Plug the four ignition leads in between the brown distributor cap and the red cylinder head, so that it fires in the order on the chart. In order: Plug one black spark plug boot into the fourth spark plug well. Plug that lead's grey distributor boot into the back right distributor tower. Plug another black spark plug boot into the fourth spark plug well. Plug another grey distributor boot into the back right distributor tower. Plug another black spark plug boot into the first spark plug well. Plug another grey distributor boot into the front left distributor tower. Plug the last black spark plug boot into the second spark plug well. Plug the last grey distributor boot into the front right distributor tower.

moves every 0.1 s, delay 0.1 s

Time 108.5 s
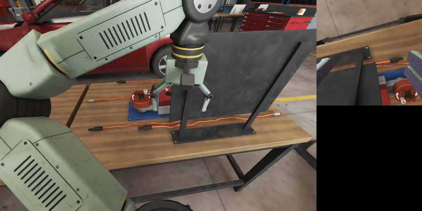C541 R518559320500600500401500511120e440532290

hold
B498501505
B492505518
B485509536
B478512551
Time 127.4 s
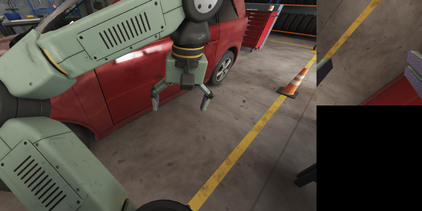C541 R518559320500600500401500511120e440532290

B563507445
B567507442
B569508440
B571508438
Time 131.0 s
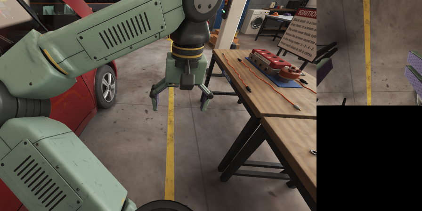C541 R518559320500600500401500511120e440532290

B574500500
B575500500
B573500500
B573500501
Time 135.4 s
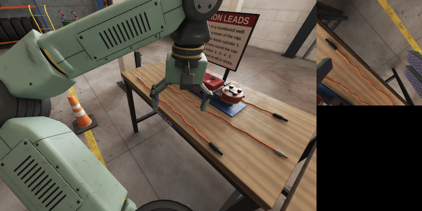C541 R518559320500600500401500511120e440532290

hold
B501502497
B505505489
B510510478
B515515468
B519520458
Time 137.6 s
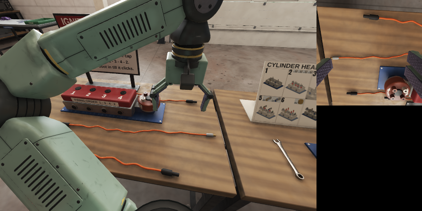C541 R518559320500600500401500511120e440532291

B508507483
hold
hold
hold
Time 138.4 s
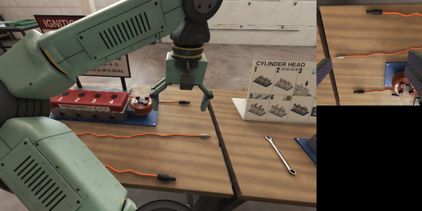C541 R518559321500600500401500511120e439533290

R494509518496496493460
R498506515494493489460
R501503511492491487460
R501502511491489487460
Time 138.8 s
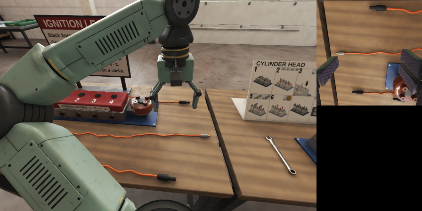C541 R516562328513599493401514503095e435541292

R502501510491489487460e492515499
R503500510491489486460e491516498
R503499510491489486460e492517499
R503499510492489486468e492519499
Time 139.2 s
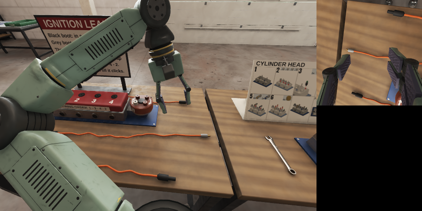C541 R517563332535592484407532484059e432548292

R504500511492489487500e492519498
R504499511492489487500e493519499
R504499512492489486500e492520497
R504499512492489486500
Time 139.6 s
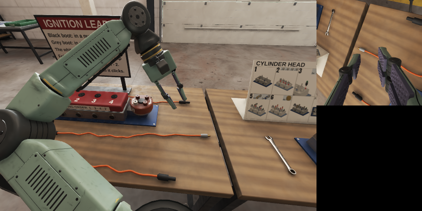C541 R518562337555581480419546465031e429556291

R503499513492489486500
R503498514492489486500
R503498514492488487500
R504498514493488487500
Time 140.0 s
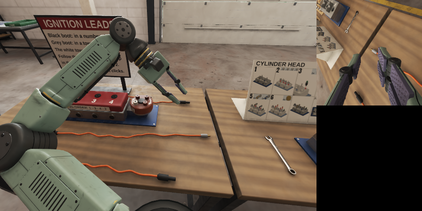C541 R520561342573565482437556446031e426565290

R504498515493488487500
R504498516493488487500
R503498516493488487500e494518491
R502498516493488487500
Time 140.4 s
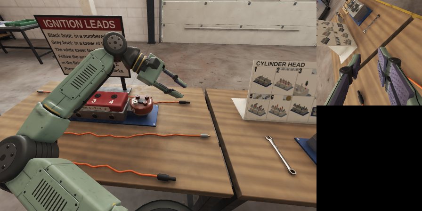C541 R522561349587549490459559431031e424573287

R502498517492487487500
R502499518493487487500
R502499519493488487500
R501498519493487487500
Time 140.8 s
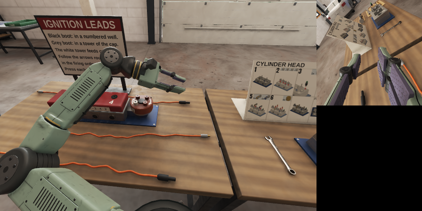C541 R523560357595530503484556419031e423582285

R501498519493487487500
R500499519493487487500
R500499520493487488500e498512492
R500500520493486488500e497510490
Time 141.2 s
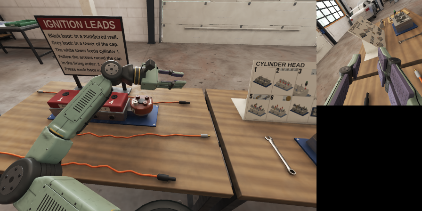C541 R523559365597513519511548413031e422589282

R499500520492486488500e498509492
R498501521492486488500e498509492
R497501521493487488500e498506493
R497501520493487488500
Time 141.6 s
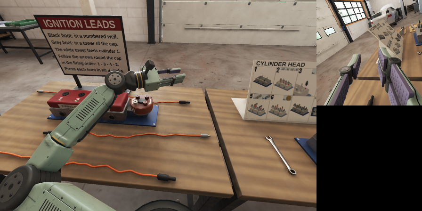C541 R523559374593499537535534413031e421592279

R495502521492486488500
R495502520493486488500
R495503520493486488500
R495503519492486488500
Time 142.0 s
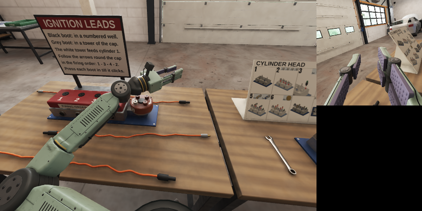C541 R521560383582488556557516419031e421591277

R493504519492487488500
R492504519492486488500
R492506519491486489500
R492506518491486490500
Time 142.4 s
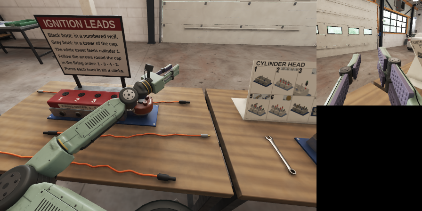C541 R518562391567483572573495432031e420584278

R491507518491486490500
R489509517491486490500
R489509516490487491500
R488509516490486491500
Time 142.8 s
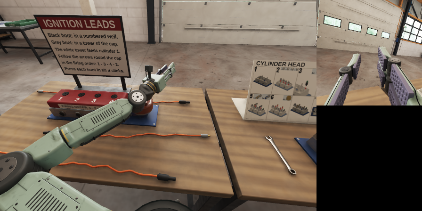C541 R513565399548485586583475449031e421574281

R488510516489486491500
R488511515489486491500
R488511513489486492500
R487512512488486493500
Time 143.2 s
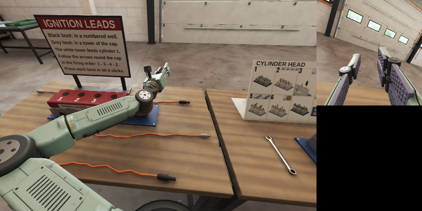C541 R508569405528494596586457472031e425565287

R487512512488486493500
R487513511487487493500
R487514510487487493500
R487513509487487493500
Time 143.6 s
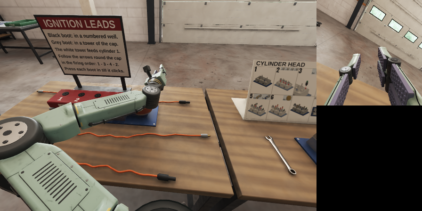C541 R502575410509510599584445497031e429556292

R487512509486487493500
R488512508486487493500
R487512507486487493500
R487511506486488494500e509498512
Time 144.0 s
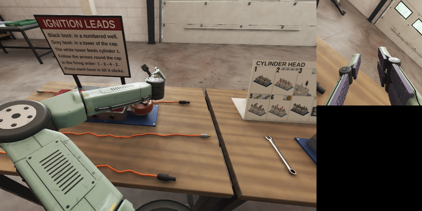C541 R497580414493529596575439524031e435549297

R487511505486489493500e506509513
R489512503487490494500e507506512
R493507502492493496500
hold
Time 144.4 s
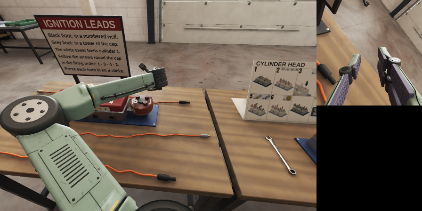C541 R492585416482548586564439547031e437551301

R500500500499500500500
hold
hold
R495505501494495497500
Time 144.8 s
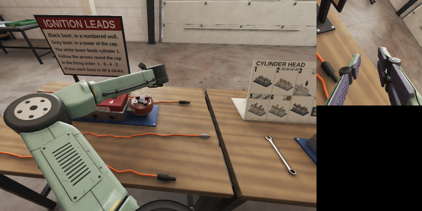C541 R492585416481549585564440548031e437551301

R490510502488491494500
R488512503485490493500
R489511502485490493500
R489511501485491492500
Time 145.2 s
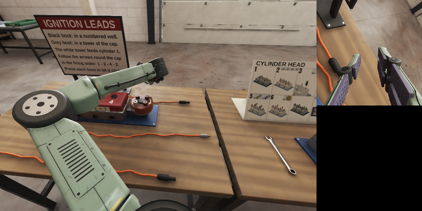C541 R487589417476564573552445565031e441551306

R489511500485491492500
R489512500484491492500
R490511499484492492500
R491511499485492492500
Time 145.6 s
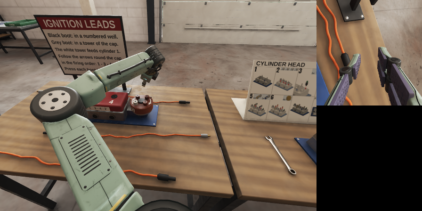C541 R483594417477582553536457583031e446553311

R491511499485492491500
R493512499484493491500e516505515
R494512499484494491500
R496512499484494491500
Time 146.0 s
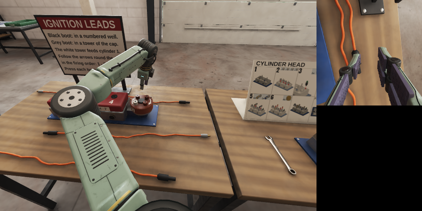C541 R479599416485594530522474594031e453556318

R496513500485494492500
R499512500486495492500
R500511499488496493500
R501508498491497495500
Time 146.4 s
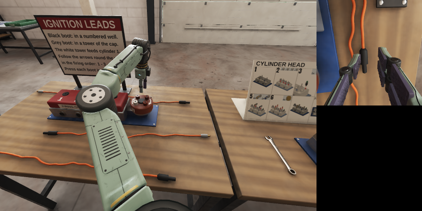C541 R478604416496600508512493599031e463560325

R501507498494498497500
R501503499497499499500
hold
hold
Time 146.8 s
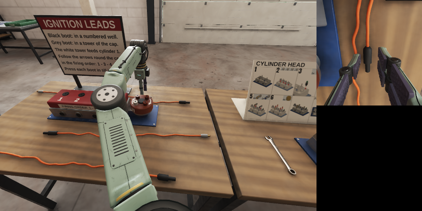C541 R479607415500600500509500600031e467561328

hold
R500510500500500500496
R501520499
R501523499
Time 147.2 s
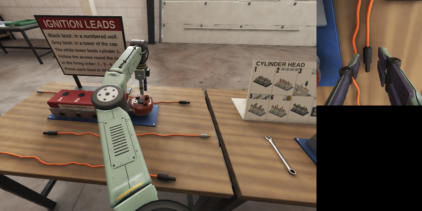C541 R479609415500600500509500600030e465564327

R501520499
R502515499e495505497
R501510500
R500505500
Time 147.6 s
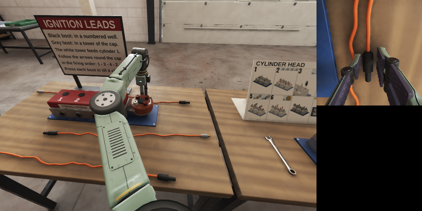C541 R480617415500600500509500600027e463566327

hold
hold
hold
R500500500500500500473
hold
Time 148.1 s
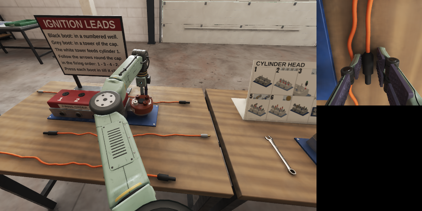C541 R480618415500600500509500600027e463567327

hold
hold
hold
hold
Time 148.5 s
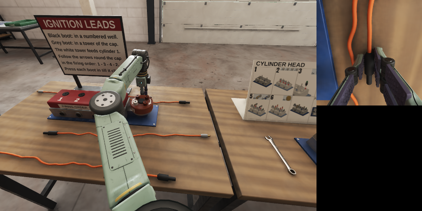C541 R480618415500600500509500600015e463567327

hold
hold
R501494500502500500500
R504483499503499500500
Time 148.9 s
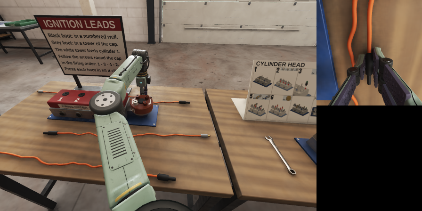C541 R480617415500600501509499600012e463566326

R509471499506500500500
R517463500509502499500
R522457501512503498500e488479489
R525454500513505497500e488478487
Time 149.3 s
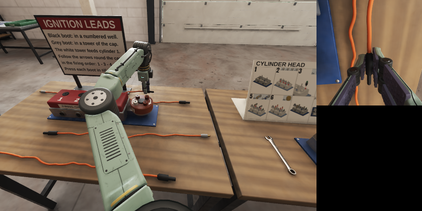C541 R486602415501599514511486598012e458559322

R526453499514505497500e487480485
R527453498514505496500e488484486
R528453497515505496500e490484488
R528453496515506496500e490486487
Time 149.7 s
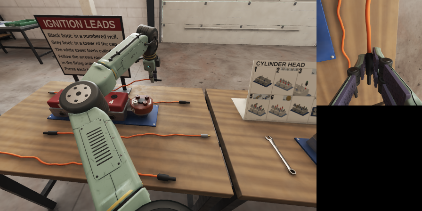C541 R498582414507594534517465592012e453551317

R528453495515505496500e492487488
R528454495515505495500e493488489
R528453494516505495500e493489489
R527454494515505495500e494492491
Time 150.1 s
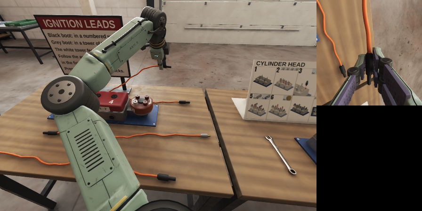C541 R510561412516583554521444580012e450546312

R526454493515505495500e495492492
R526453492516505494500e495492492
R527453491517505494500e496493492
R527452491517505494500e499500499
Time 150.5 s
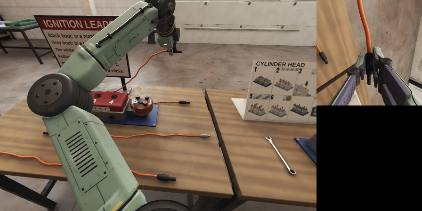C541 R521541409526566570521425563012e448542308

R525452491516505494500e500508504
R523452491517505493500e500506504
R522451491518505492500e499502500
R521451491517505492500e500499499
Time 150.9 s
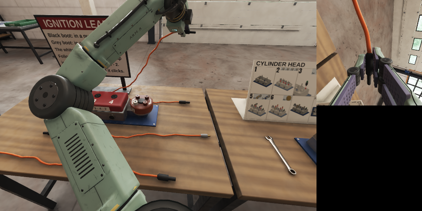C541 R532521405537544582516410541012e449544309

R519452491517504492500e501500501
R518452491517504492500e501501502
R517453491517504492500e502501502
R515453491517504491500e503502503
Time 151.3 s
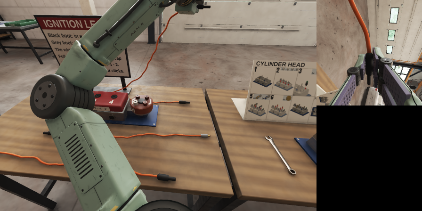C541 R539500401546519587507402517012e450543310

R514453490517505491500e503504505
R512453490517505491500e505504507
R511454490517504490500e507504508
R510454490517504490500
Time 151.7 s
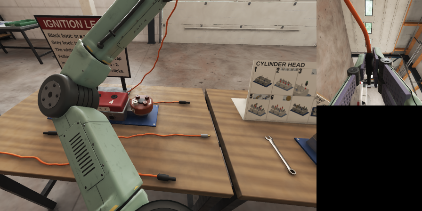C541 R545479396552491585494400493012e452544313

R509456490516505490500
R508455489516505489500
R506456489516505489500
R505457489516504489500
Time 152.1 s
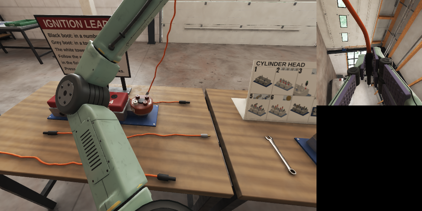C541 R549460391555464575478407471012e458547318

R503461490514504490500
R502466491513503491500
R500473493510502492500
R499482496507502494500
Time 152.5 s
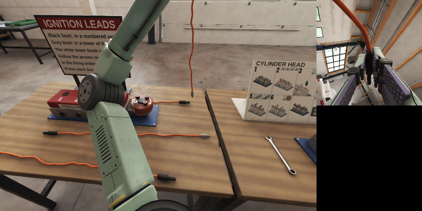C541 R549445387552444564464417457012e466550324

R499489497505501496500
hold
R500499500
hold
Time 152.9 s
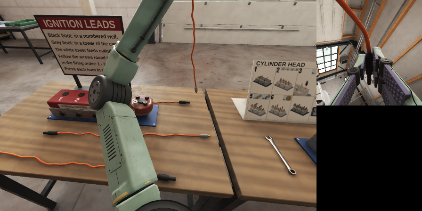C541 R549443387551440561461420454012e468552326

hold
hold
hold
hold
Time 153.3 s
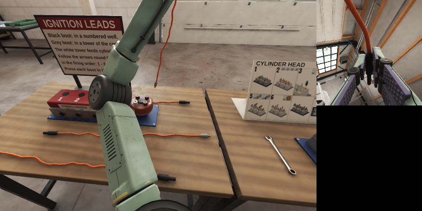C541 R549442387551440561461420454012e468552326

hold
hold
hold
hold
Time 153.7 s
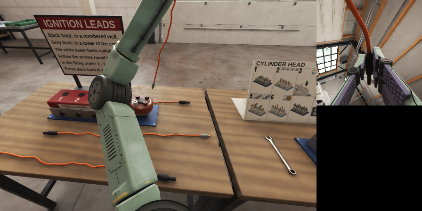C541 R549442387551440562461420454012e468552326

hold
hold
hold
hold
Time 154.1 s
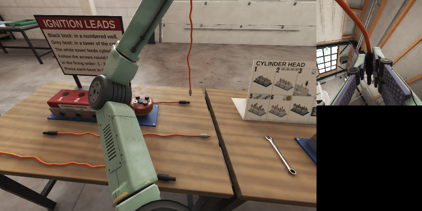C541 R549442387551440562461420454012e468552326

hold
hold
hold
hold
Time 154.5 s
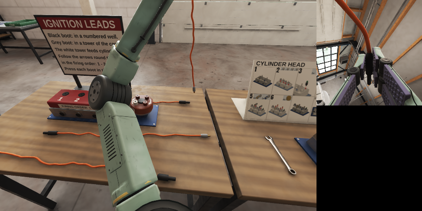C541 R549442387551440562461420454012e468552326

hold
hold
hold
hold
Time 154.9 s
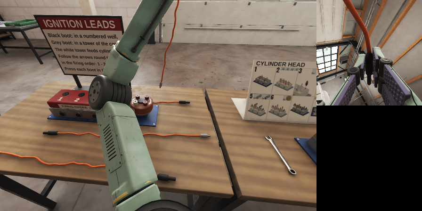C541 R549442387551440562461420454012e468552326

hold
hold
hold
hold
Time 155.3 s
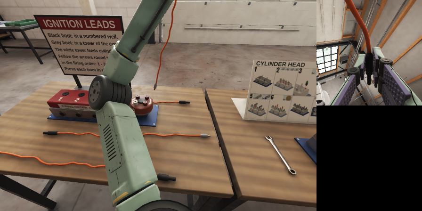C541 R549442387551440562461420454012e468552326

hold
hold
hold
hold
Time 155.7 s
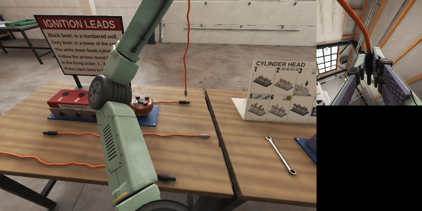C541 R549442387551440562461420454012e468552326

hold
hold
hold
hold
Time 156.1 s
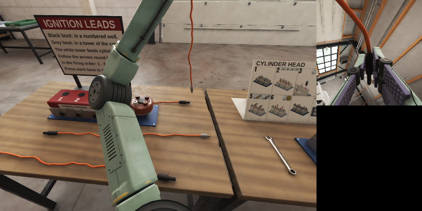C541 R549442387551440562461420454012e468552326

hold
hold
hold
hold
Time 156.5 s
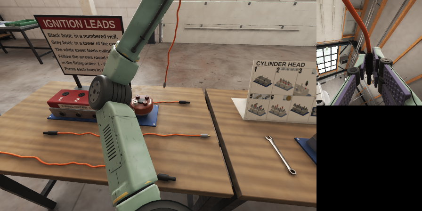C541 R549442387551440562461420454012e468552326

hold
hold
hold
hold
